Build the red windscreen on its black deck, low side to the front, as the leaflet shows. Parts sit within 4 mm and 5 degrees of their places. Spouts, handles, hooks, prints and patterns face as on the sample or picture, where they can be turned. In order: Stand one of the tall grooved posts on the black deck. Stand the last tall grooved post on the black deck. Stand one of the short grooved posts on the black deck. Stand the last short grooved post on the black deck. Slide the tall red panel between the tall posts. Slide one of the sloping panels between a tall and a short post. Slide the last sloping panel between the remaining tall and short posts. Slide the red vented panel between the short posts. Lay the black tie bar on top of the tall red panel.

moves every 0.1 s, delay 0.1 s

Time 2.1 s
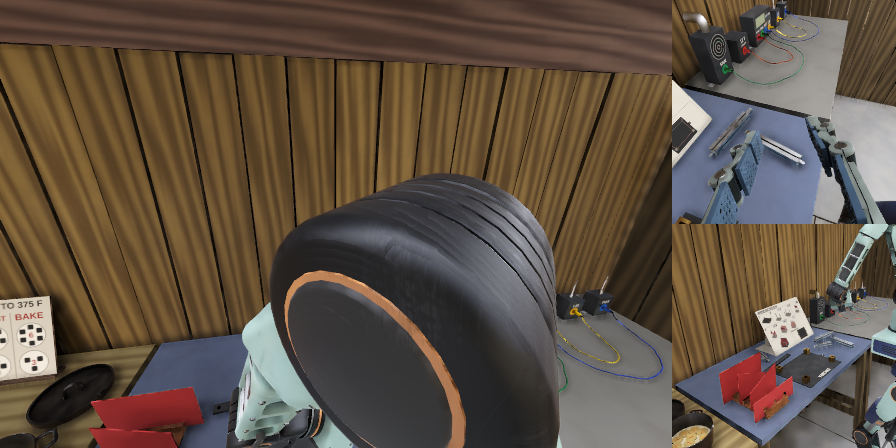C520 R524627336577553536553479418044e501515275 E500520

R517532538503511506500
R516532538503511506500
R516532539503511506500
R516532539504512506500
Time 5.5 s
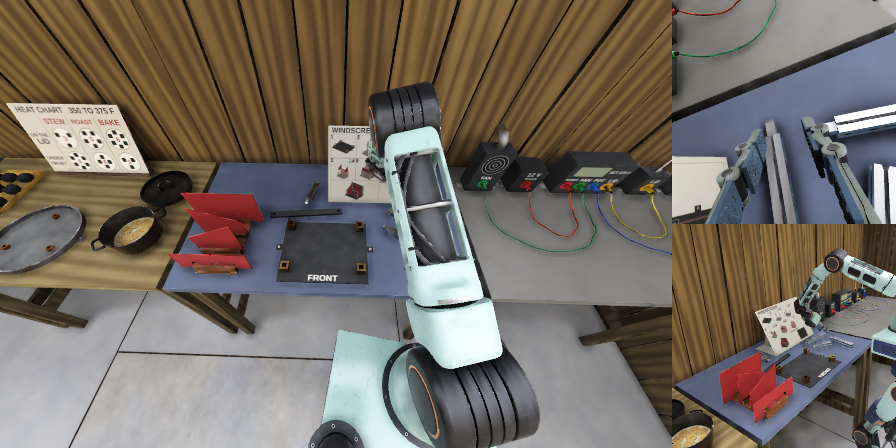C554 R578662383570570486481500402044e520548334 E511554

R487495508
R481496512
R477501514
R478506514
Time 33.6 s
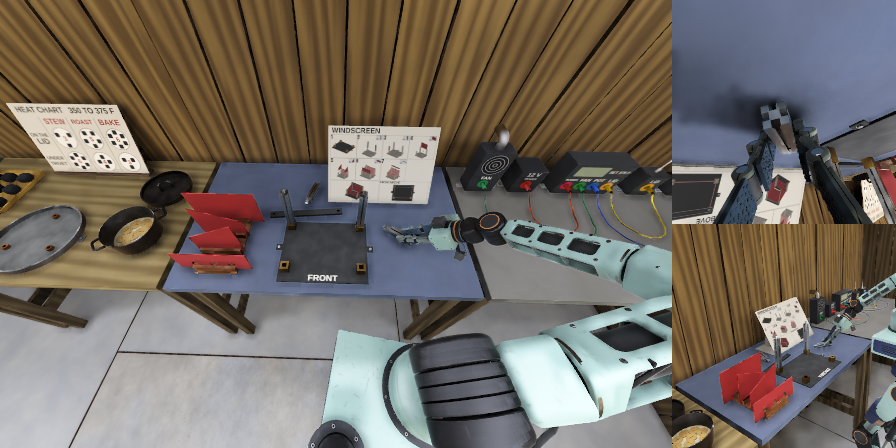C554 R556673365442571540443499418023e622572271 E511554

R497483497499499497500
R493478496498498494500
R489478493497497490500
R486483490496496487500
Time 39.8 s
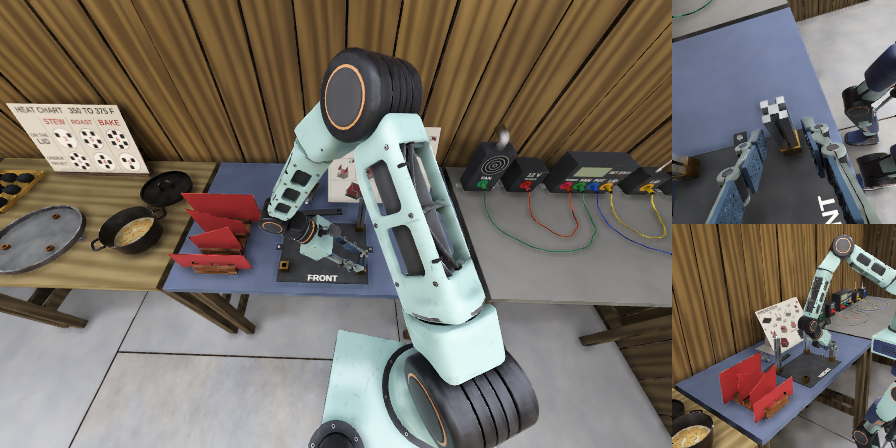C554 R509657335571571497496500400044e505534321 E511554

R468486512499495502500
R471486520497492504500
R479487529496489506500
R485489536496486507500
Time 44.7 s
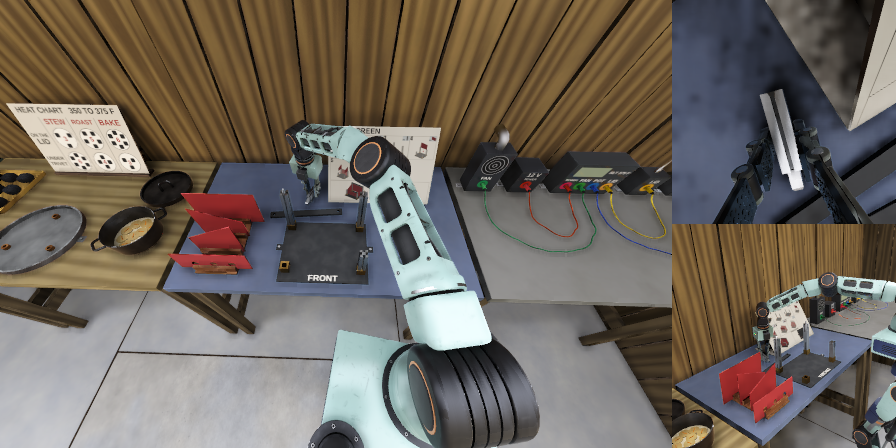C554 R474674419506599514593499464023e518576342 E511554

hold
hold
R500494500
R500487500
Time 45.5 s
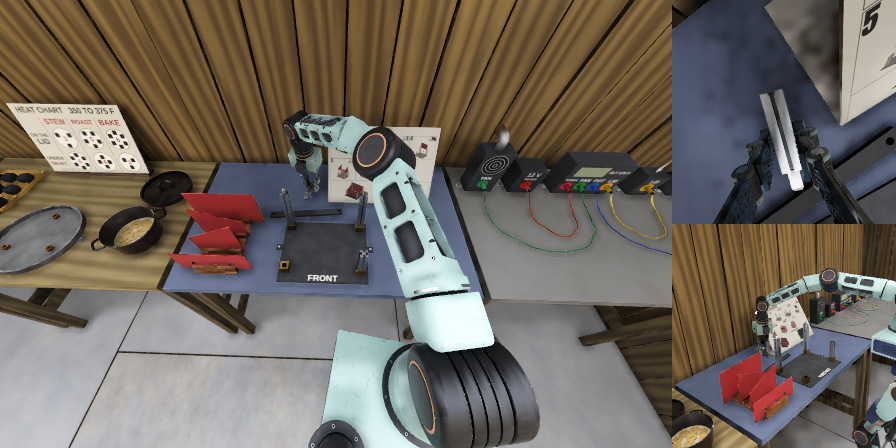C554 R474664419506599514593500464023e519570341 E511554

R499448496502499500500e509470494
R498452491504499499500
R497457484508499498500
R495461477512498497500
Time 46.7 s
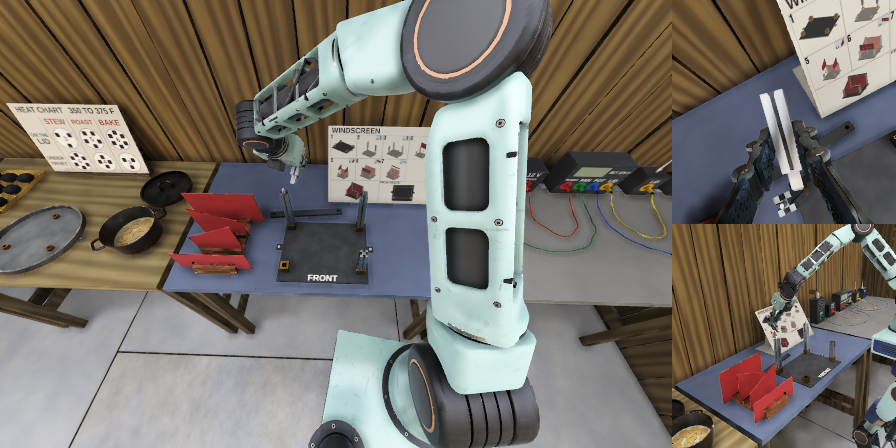C554 R467614389511575565597506476023e521512304 E511554

R494503466517498496500
R493512466517498496500
R492520466518497497500
R493525466518497497500
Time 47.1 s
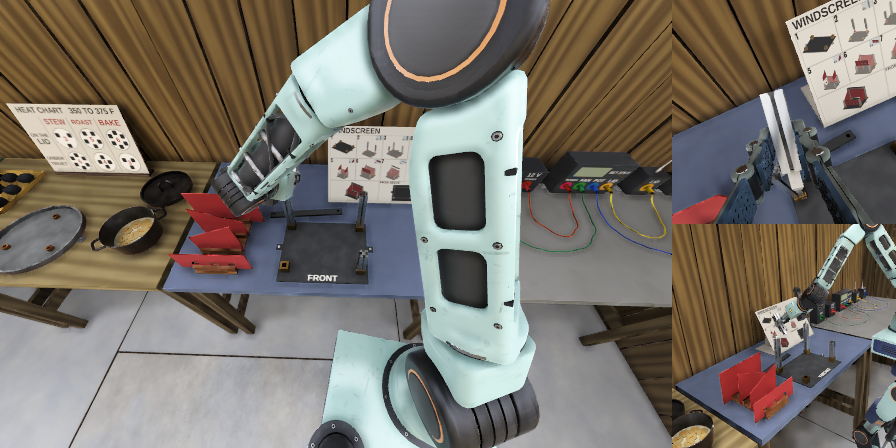C554 R464616374512555583598506482023e510513301 E511554

R493528466518497497500
R492529466517498496500
R492528466517498496500e442554514
R493528465518498497500e437558500
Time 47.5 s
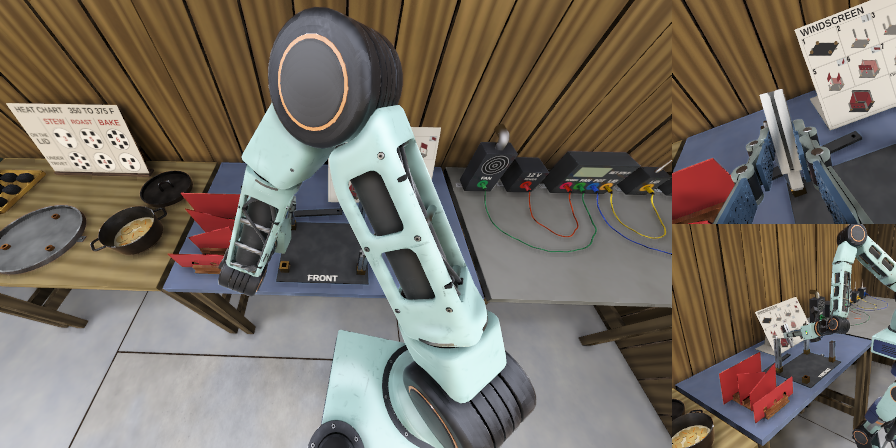C554 R461628358510530595599505488023e487532308 E511554

R494528465518497497500e431557476
R493528464518497496500e431557458
R493528466517498496500e439558449
R494529470515498497500e451557445
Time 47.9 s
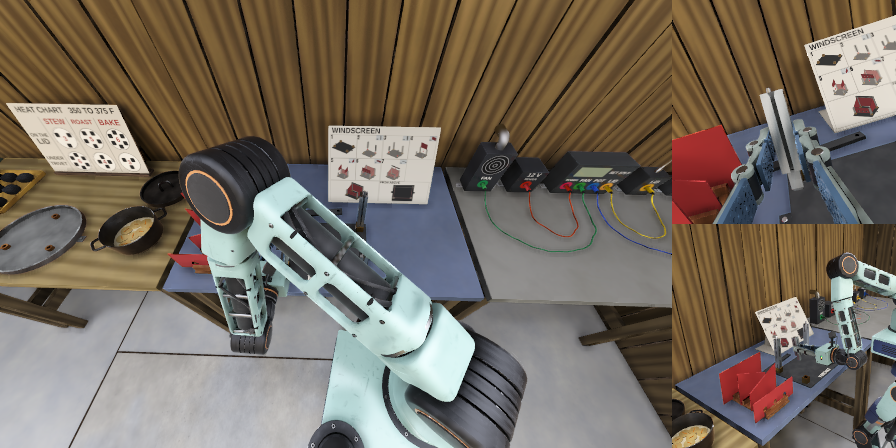C554 R458641343506503600600502494023e458558293 E511554

R495527477511498498500e467548453
R497524483507499499500e480538465
R499517492503500499500e490524478
R500511497e494511484
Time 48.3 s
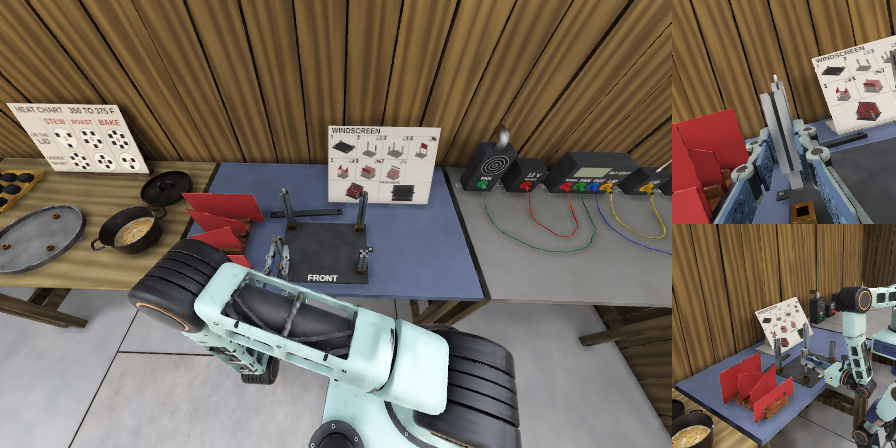C554 R456651335504487599600500496023e448573279 E511554

R500505499e498503494
Re500501499
R500500501500500500500
hold
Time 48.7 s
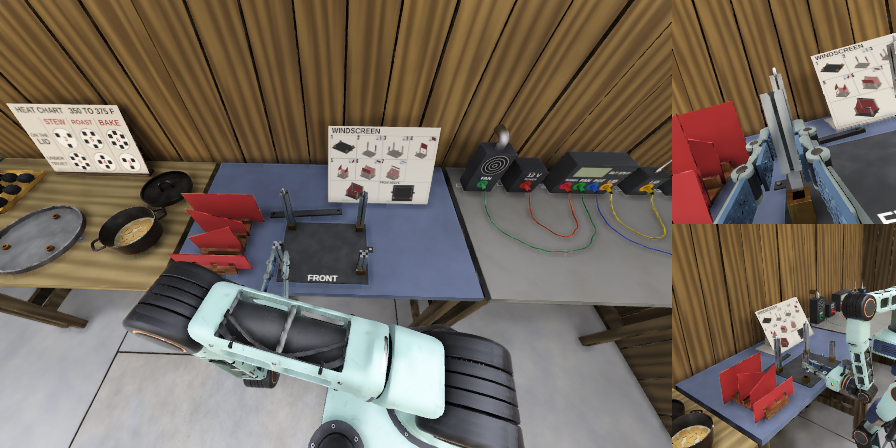C554 R456654334504487599600500496023e447576275 E511554

hold
hold
R500502499e499503496
R499504499501500500500e497505490
R499506499e497509490
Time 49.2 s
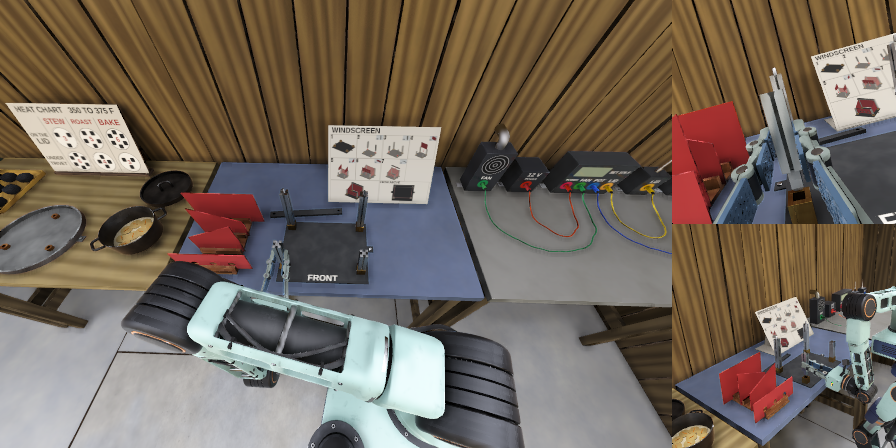C554 R455654334504486599600500496023e447576275 E511554

R500508500e497508490
R500510500e497510488
R500510499e497509488
R501512500e498511491
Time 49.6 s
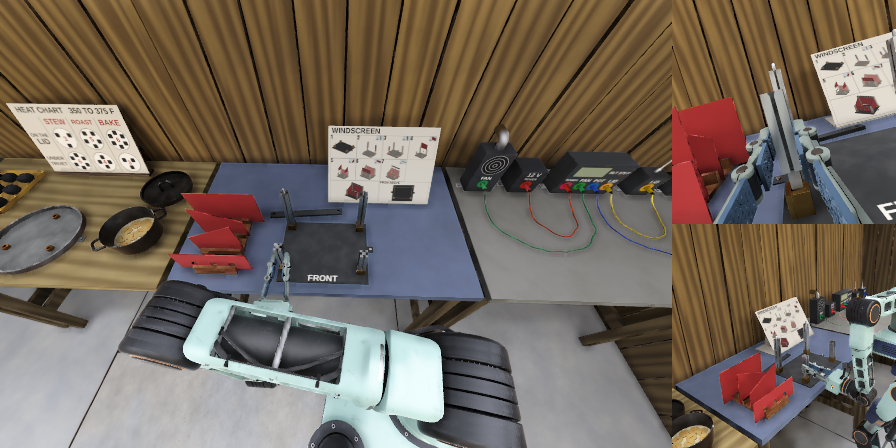C554 R455657334503485599600500497023e445580270 E511554

R501512500e498511489
R500510500e497510490
R500506500e499507492
R500504500e499502493
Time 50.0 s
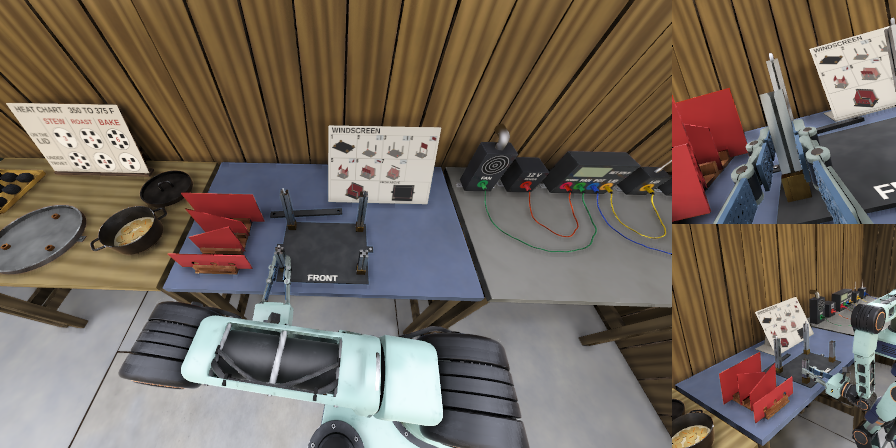C554 R455663334504485599600500496023e444585265 E511554

Re499502497
hold
hold
R500500500500500500500
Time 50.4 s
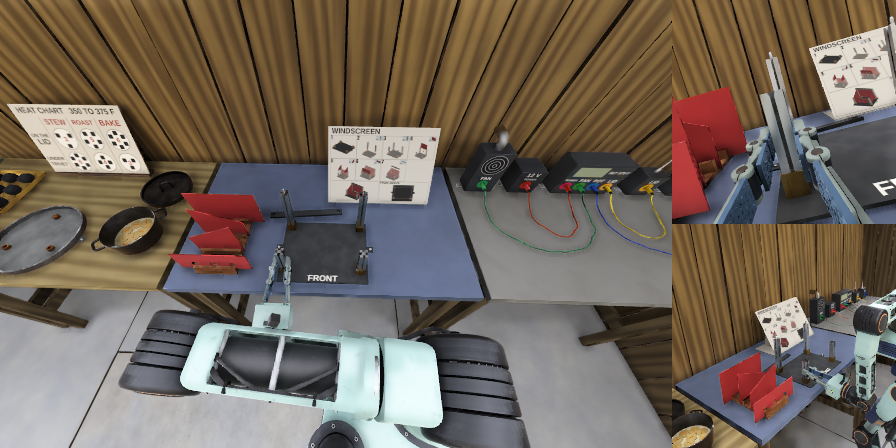C554 R455663334504485599600500496023e444586264 E511554

hold
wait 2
R500500500500500500521
hold
hold
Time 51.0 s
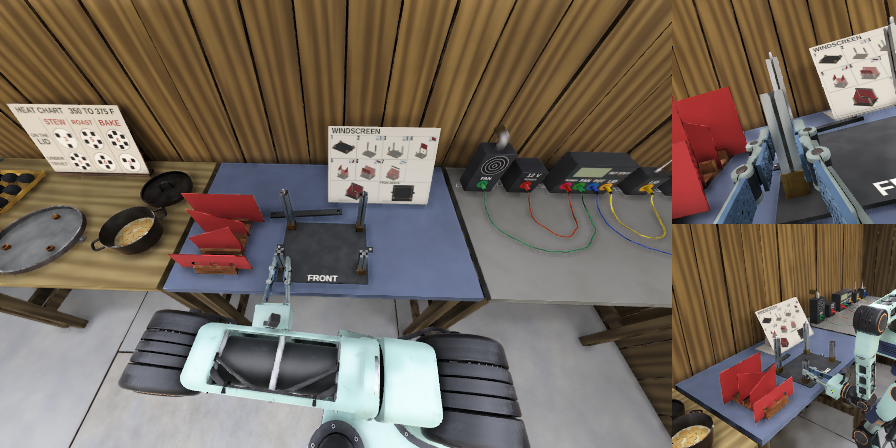C554 R455663334504485599600500496026e444586264 E511554

hold
hold
hold
hold
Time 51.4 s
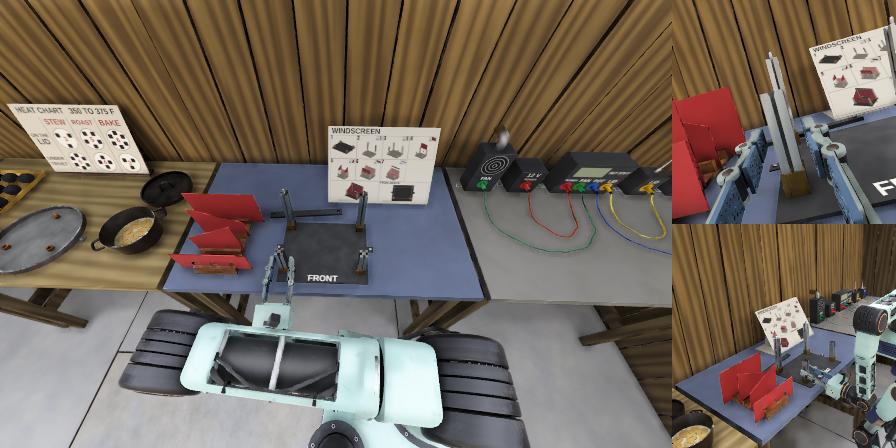C554 R455663334504485599600500496044e444586264 E511554

R500499495e498499493
R500496488499500500500
R499491478499500501500e499489476
R498485473499501502482e499481473
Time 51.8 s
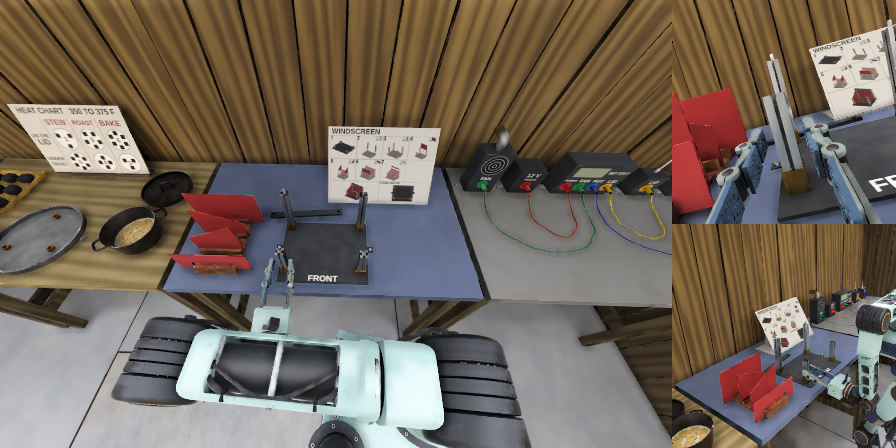C554 R455662330504486599600500496044e444585261 E511554

R495478475496501504500e502468484
R493473485493502507500
R491471499491503510500
R489468510489504512500
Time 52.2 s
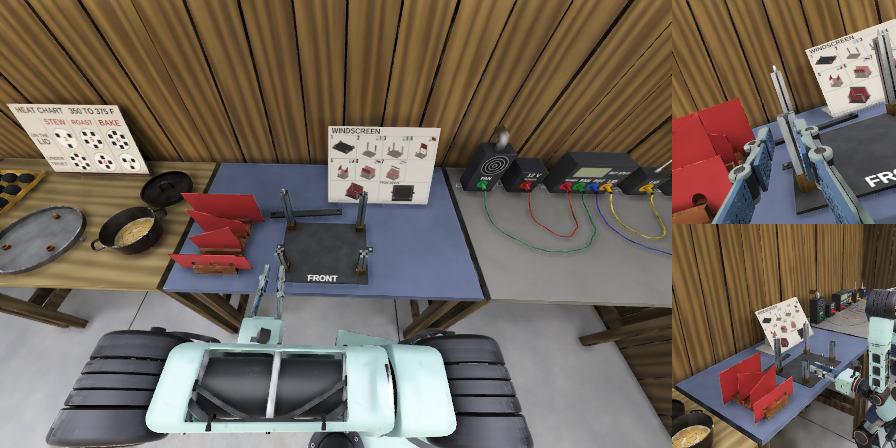C554 R452650322507496600599510494026e446565256 E511554

R488471515488504513500
R487474517488504514500
R487480517488504514500
R487486517487504514500
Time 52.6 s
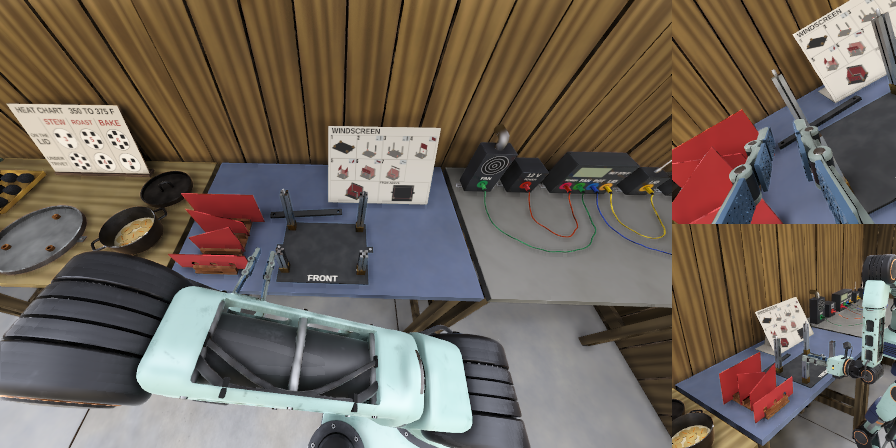C554 R447639329512517598595528484026e456541264 E511554

R487490516487503514500
R487492516488503514500
R487493516487503514500
R487494516487503514500
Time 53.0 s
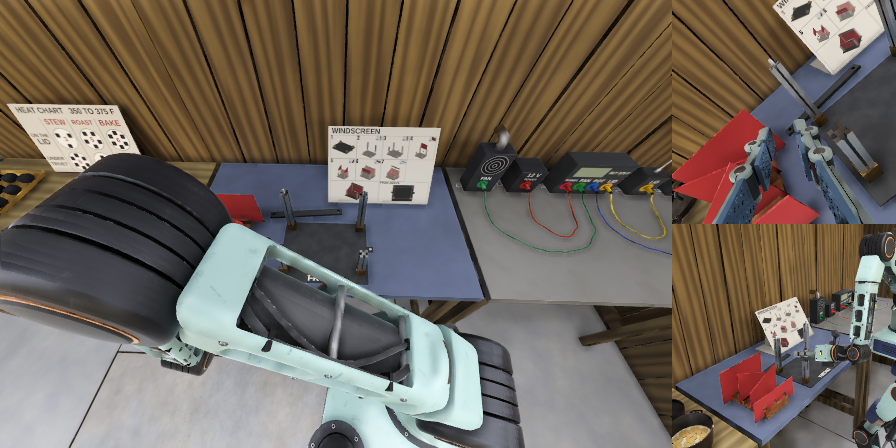C554 R442636335511535593587542474026e465531270 E511554

R488494516487503514500
R487494516487504514500
R486493516487504515500
R486493517487503515500
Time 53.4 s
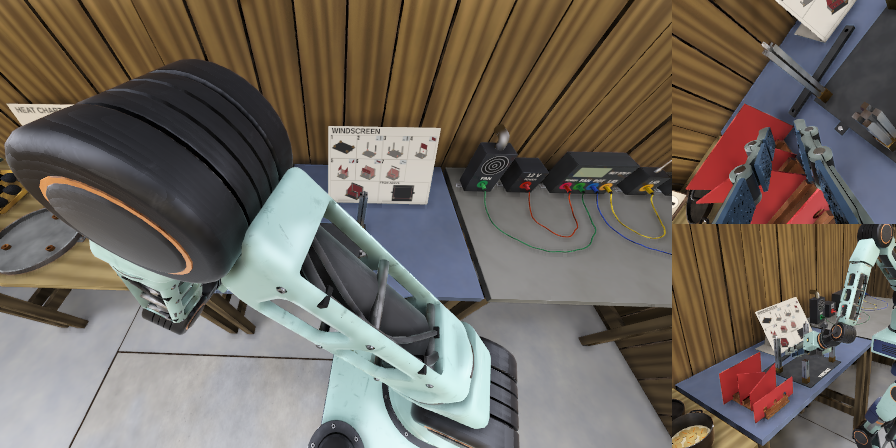C554 R436633343506557582573554458026e478519277 E511554

R487494517487503514500
R487494516487503514500
R487494515487503514500
R487493516487503514500
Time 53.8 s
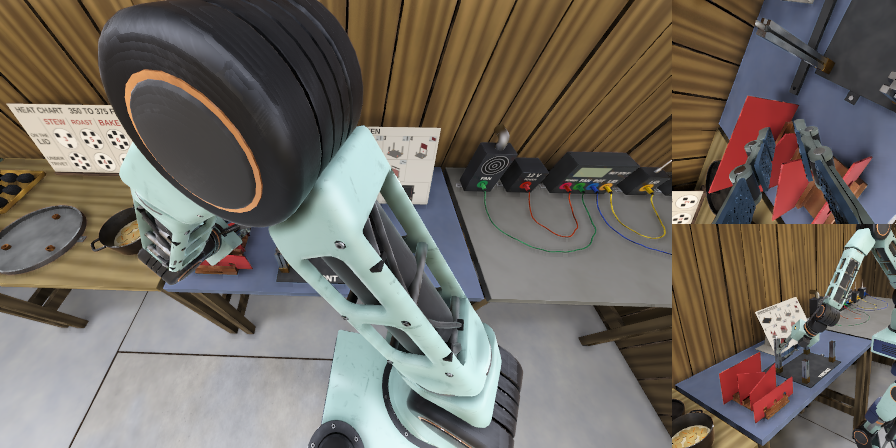C554 R431630349498570571561558445026e486515281 E511554

R487493517487504514500
R487494516487504514500
R487494516487503515500
R487495516487503515500
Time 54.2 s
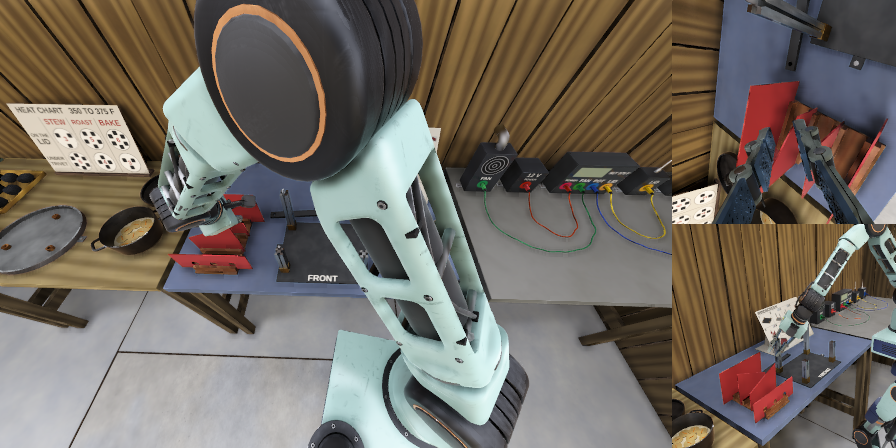C554 R425628356485581557544557431026e494513287 E511554

R487497516487503514500
R486500516487503514500
R486501516487503515500
R487501516487503515500
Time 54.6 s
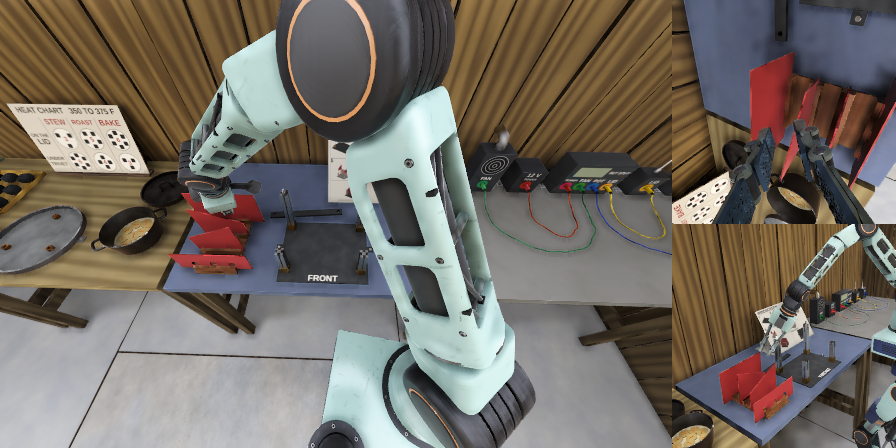C554 R418627364468586540527549417026e503516301 E511554

R487501516487503514500
R487501516487503514500
R486500516487504515500
R487500516487504515500
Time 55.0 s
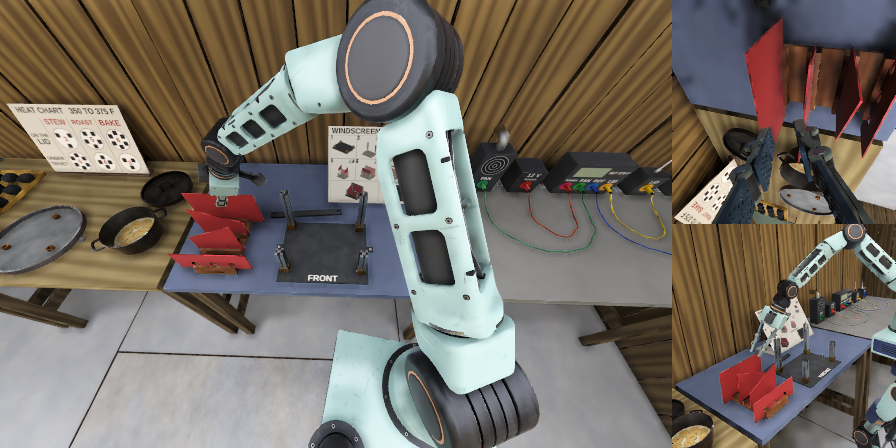C554 R413627370454584528515538409026e511522313 E511554

R487501516487503514500
R487501516487503514500
R486501516487503515500
R487501515488503515500
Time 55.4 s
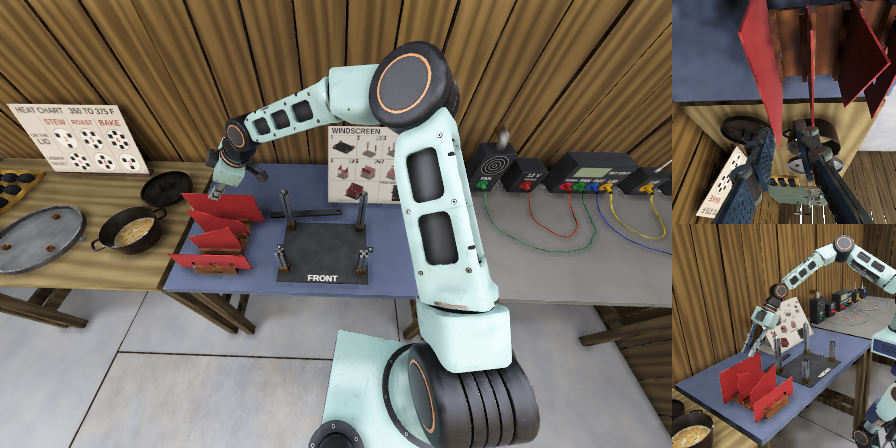C554 R406627378436575513502519402026e523541331 E511554

R490503513490503512500
R492505510492503509500
R494505506495502506500
R497505504497501504500
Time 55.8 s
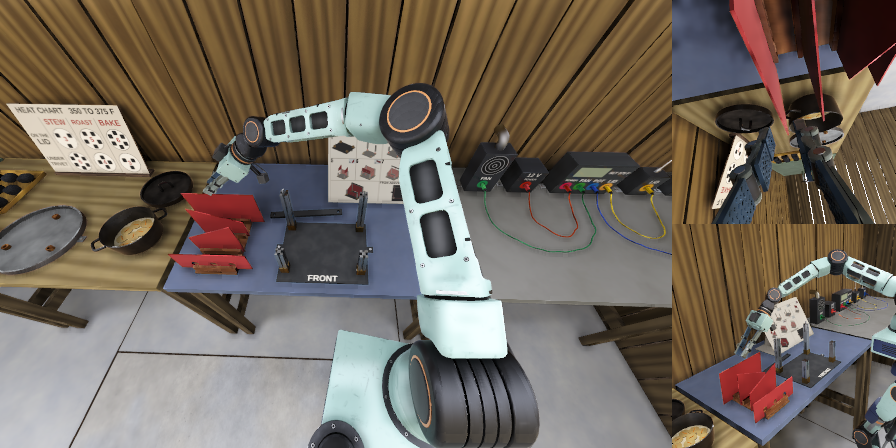C554 R403629383426567507496506400026e527554337 E511554

R499503501
hold
hold
R500504500
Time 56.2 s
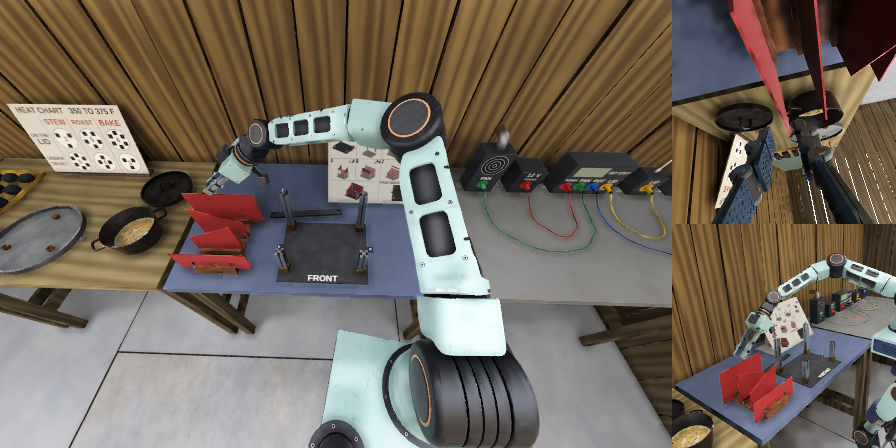C554 R403630383425566507496505400026e528555338 E511554

R500508500
R500514501
R500518501
R500519501
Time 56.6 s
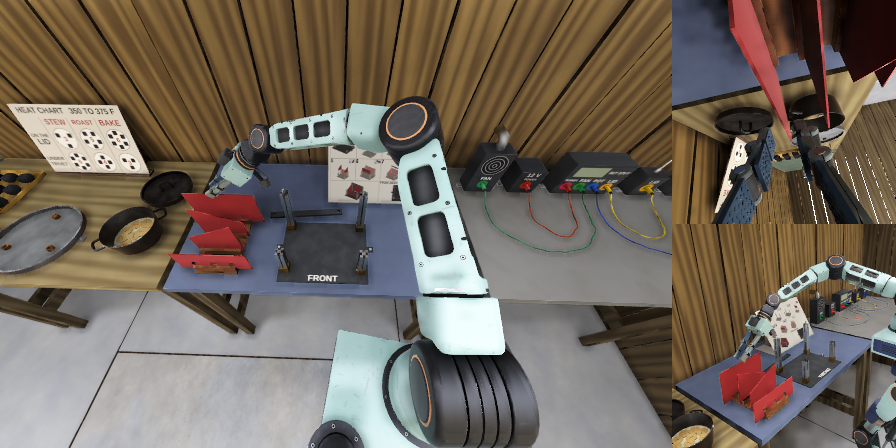C554 R403634384425566507496505400026e528557339 E511554

R500517501
R500512501
R500508500
hold
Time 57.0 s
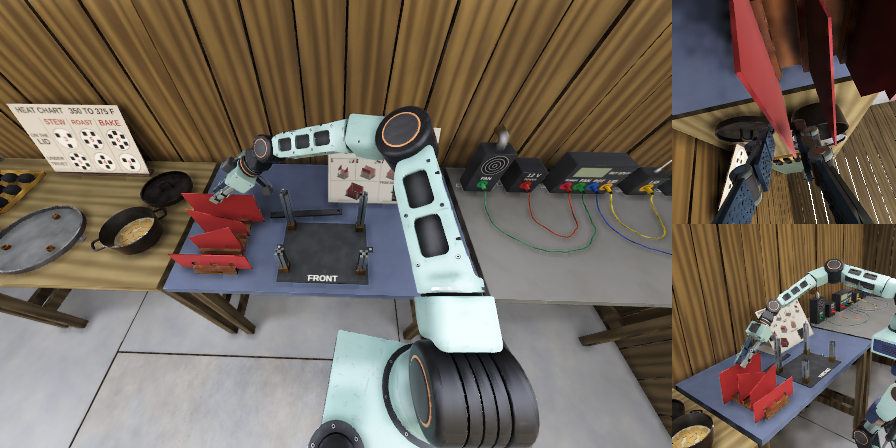C554 R403641384425566506496505400026e527562340 E511554

hold
R500500500500500500474
hold
hold
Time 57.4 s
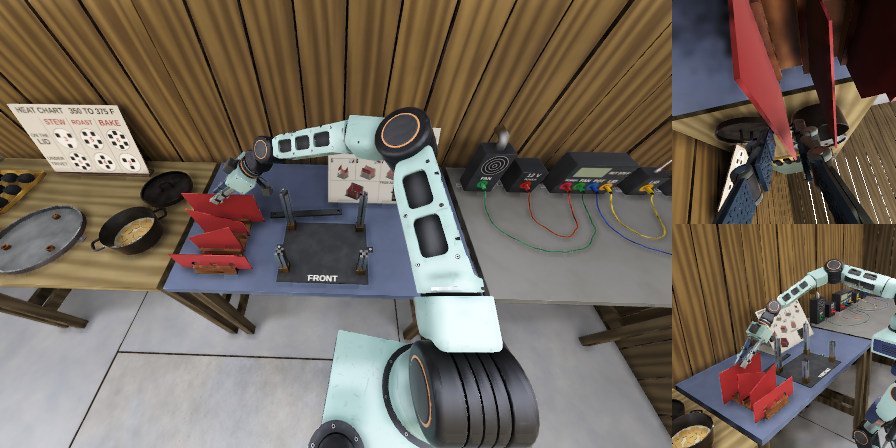C554 R403641384425566506496505400021e527562340 E511554

hold
hold
hold
hold
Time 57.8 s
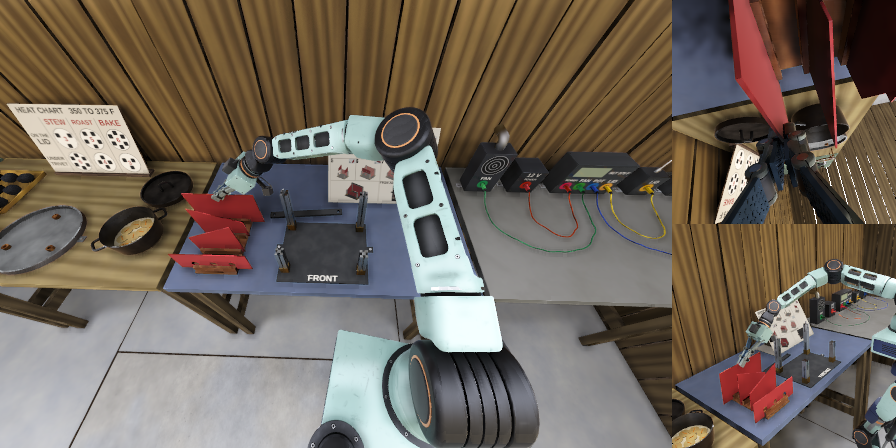C554 R403641384425566506496505400002e527563340 E511554

hold
R500496500
R500490500
R500480499
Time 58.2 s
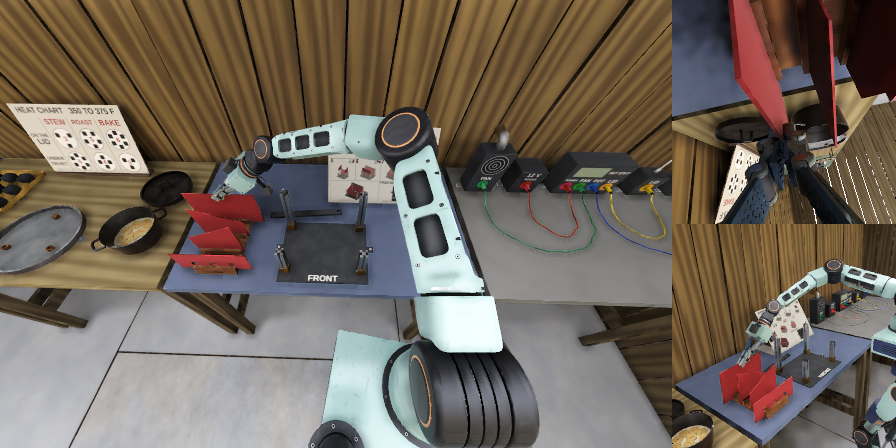C554 R403640384425566506496505400002e527561340 E511554

R501473499
R506467500
R512463502
R522463504
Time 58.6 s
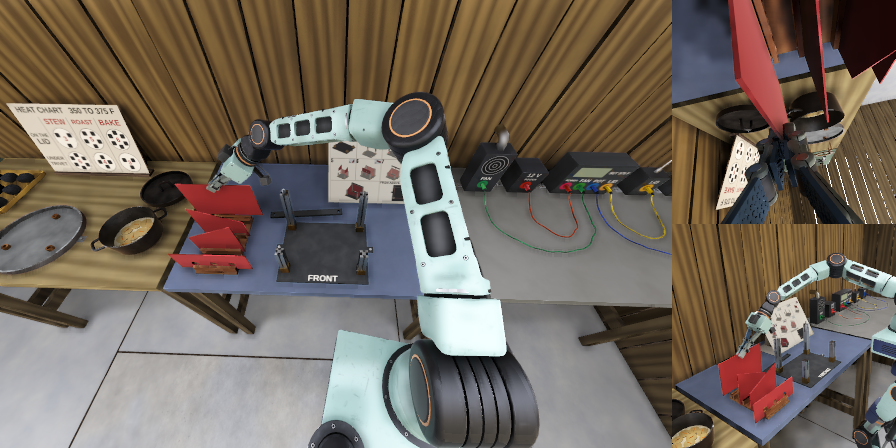C554 R404628384425566507496505400002e529555338 E511554

R531466505499499500500
R540467506
R544468505
R545468504499500501500
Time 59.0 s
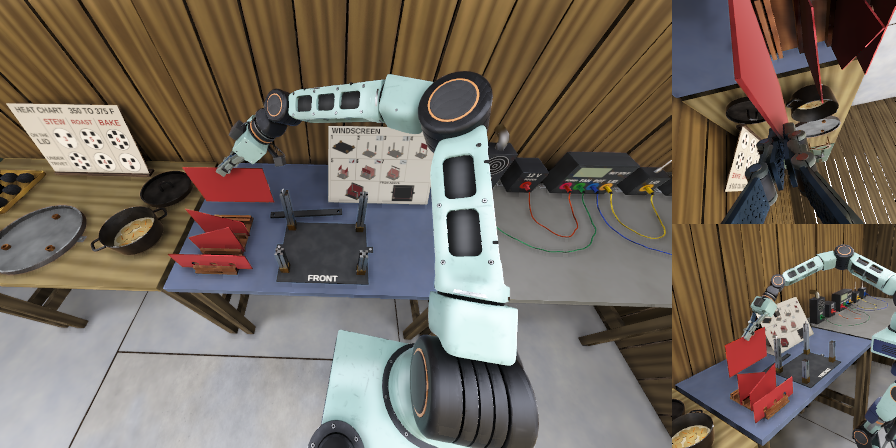C554 R419614386425566506496504400002e540547335 E511554

R546469503
R547470501499500500500
R547470500e536491484
R547471498499499500500e535493483
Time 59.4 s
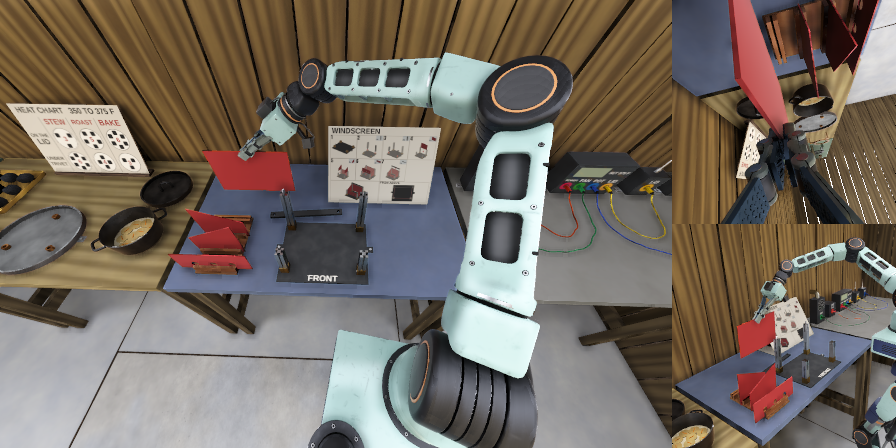C554 R439601387425566505496503400002e556540328 E511554

R548472498
R549475495499500500500
R550479493
R552483491499500501500
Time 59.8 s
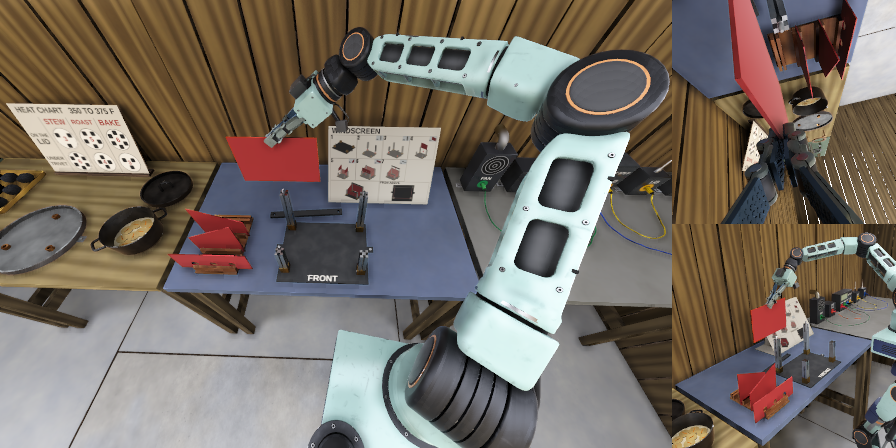C554 R462588384426567505495502400002e574535317 E511554

R552488489498499501500
R549494488
R543500488
R531507490
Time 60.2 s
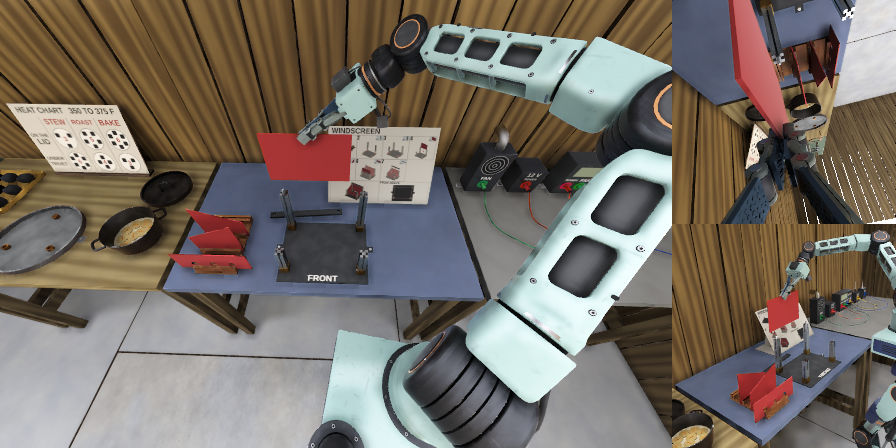C554 R483585379425566504496501400002e587535306 E511554

R521512493499500500500
R510513497
R504510499
R500505500
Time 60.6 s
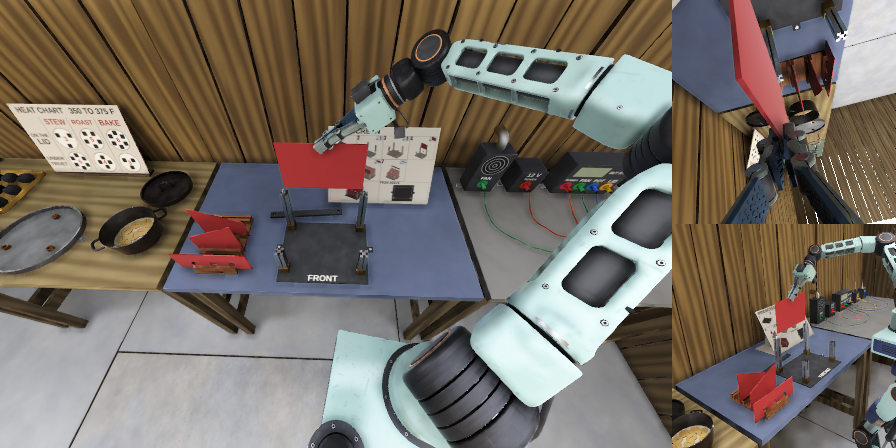C554 R488590377425566503496500400002e591537303 E511554

hold
hold
hold
R501502500
R501504500
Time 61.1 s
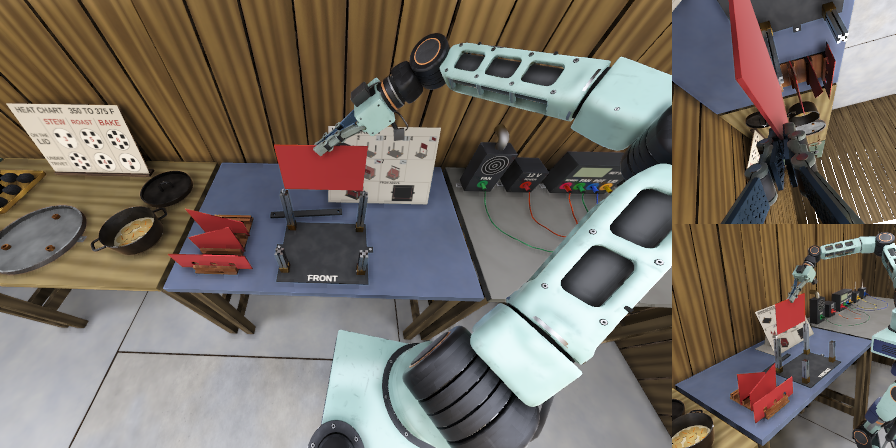C554 R488591377425566503496500400002e591537304 E511554

R501507500
R500508500
R500509500
R500511500e504509504
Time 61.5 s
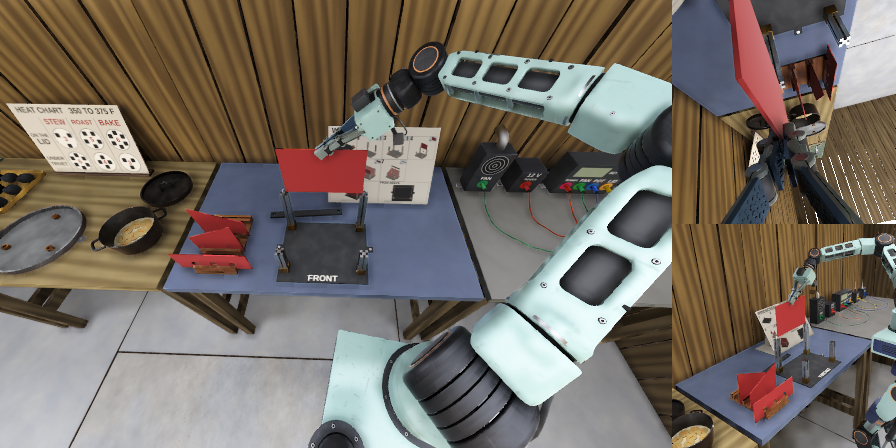C554 R489595377425566503496500400002e592539304 E511554

R500517500e505512505
R500524500e504512506
R500530500e504513507
R501535500e504515508
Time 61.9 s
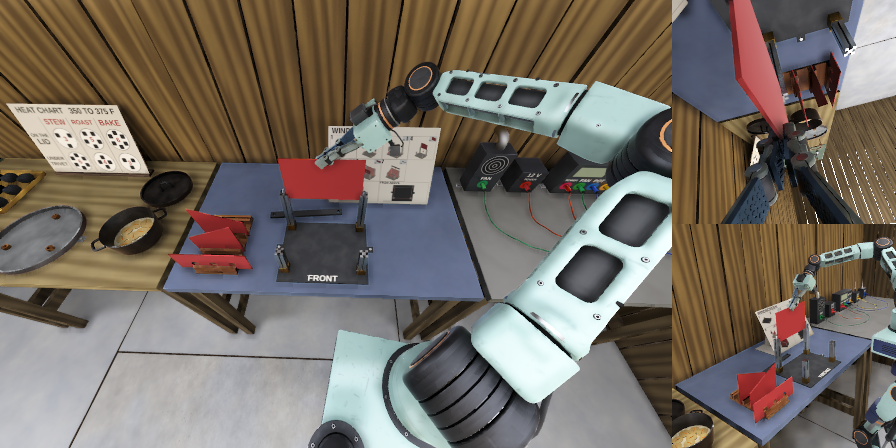C554 R488605378425566503496500400002e594545307 E511554

R501537500e504517508
R501538500e503518508
R501537499500500500500e502518508
R501536500e502517508
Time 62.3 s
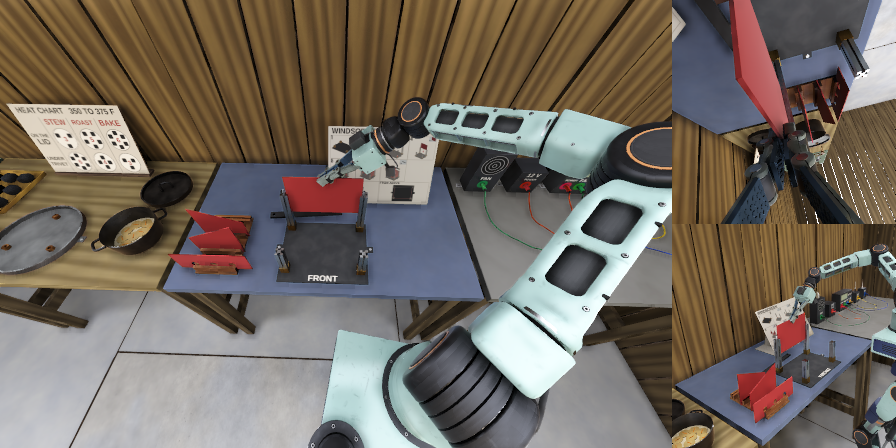C554 R489622377425566503496500400002e596552310 E511554

R500532500
R500527500
R501518499
R501509500
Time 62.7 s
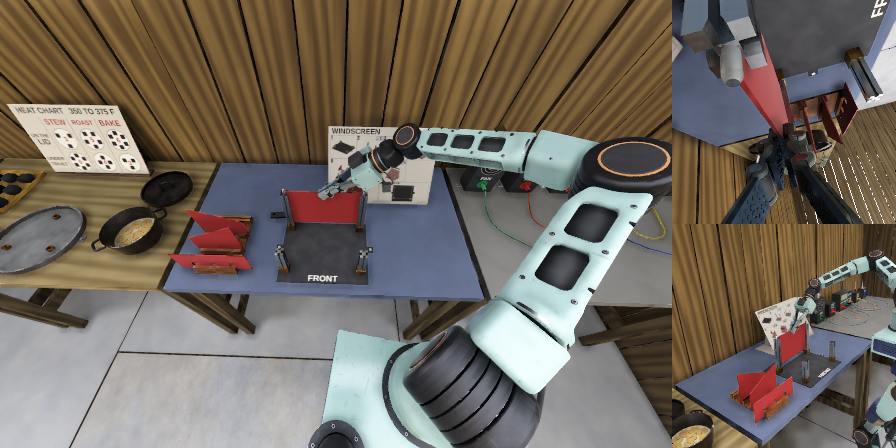C554 R489634377425566503496500400002e596559313 E511554

hold
R500500500
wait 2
R500501500500500500516
hold
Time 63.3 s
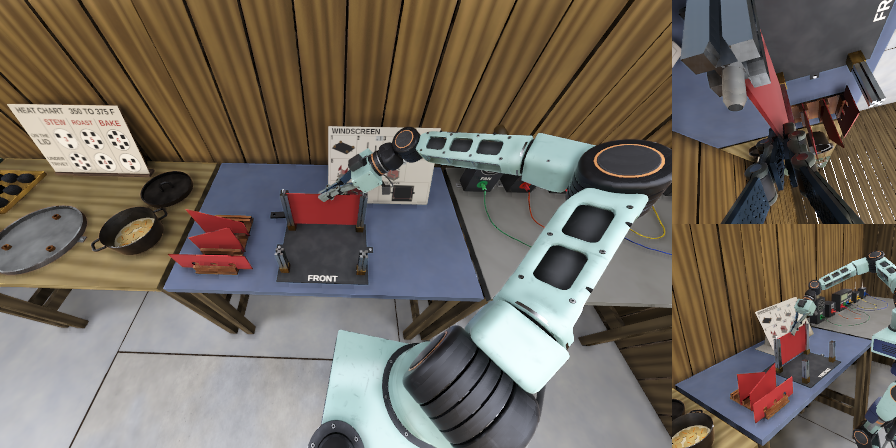C554 R489635377425566503496500400002e596559313 E511554

hold
hold
hold
hold
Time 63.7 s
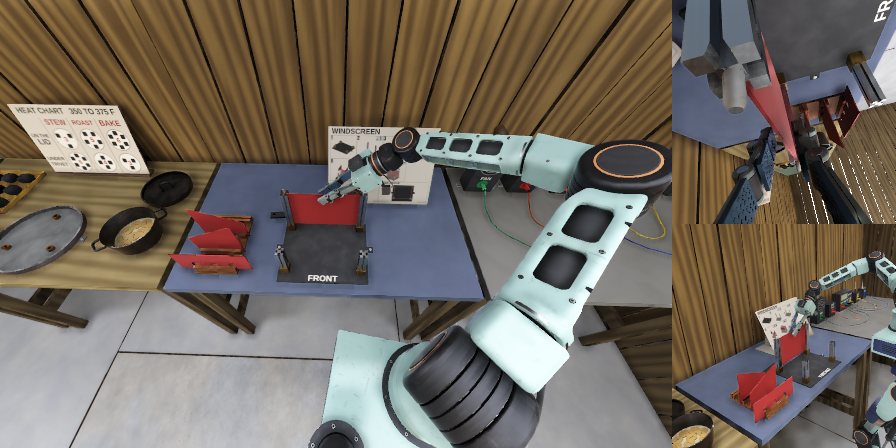C554 R489635377425566503496500400022e596559313 E511554

hold
hold
R500494500
R499488499
